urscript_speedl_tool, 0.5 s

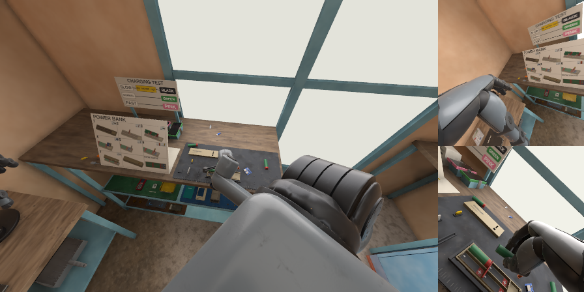R 21 640 436, 3 99 14, 0 -14 99, 13, tips 17 32 123, 25 61 125, 6 62 124, -13 42 57. L -466 291 148, 0 100 0, 70 0 -72, 96, tips 17 13 122, 29 -106 123, 6 -107 125, -18 -107 121. Base. Head -44 49. Camera 1579, 0 75 66, 100 0 0

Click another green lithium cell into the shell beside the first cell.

speedl(in_tool([0.088, -0.053, 0.059, -0.07, 0.00, 0.28]), a=5) # right
rq_move(255) # right
set_thumb([0.000, 0.000, 0.000]) # right
set_index([0.000, 0.000, 0.000]) # right
set_middle([0.000, 0.000, 0.000]) # right
set_ring([0.000, 0.000, 0.000]) # right
speedl(in_tool([0.000, 0.000, 0.000, 0.00, 0.00, 0.00]), a=5) # left
rq_move(0) # left
set_thumb([0.000, 0.000, 0.000]) # left
set_index([0.000, 0.000, 0.000]) # left
set_middle([0.000, 0.000, 0.000]) # left
set_ring([0.000, 0.000, 0.000]) # left
set_base([0.000, 0.000, 0.000])
set_head([0.00, 0.00])
